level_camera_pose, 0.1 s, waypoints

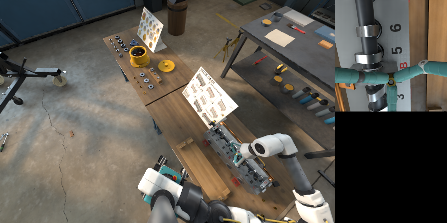R 418 840 108, -1 100 0, -100 -1 3, 9, tips 0 -10 165, 10 5 167, -9 7 167. Base. Camera 1007, -1 90 44, 100 1 0
R604710277499600500400499503009t500500500i500500500m500500500 B500500500

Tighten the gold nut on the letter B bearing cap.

R604710277500600500402500520016t500520486i475487482m523485481 B500499500
